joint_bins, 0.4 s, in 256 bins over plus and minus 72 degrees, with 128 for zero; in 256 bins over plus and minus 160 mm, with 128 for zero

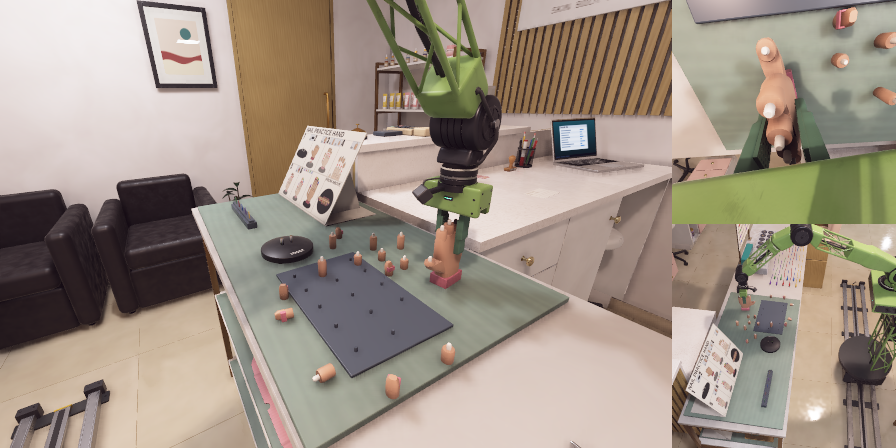R joints -10 64 71 0 45 0, 1044 167 83, 0 0 -100, -17 99 0, 28. Torso joints 839. Base. Camera 586 -198 362, 45 81 -37, 87 -49 -3

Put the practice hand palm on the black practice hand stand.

126 121 136 128 128 134 0 128 128 128 128
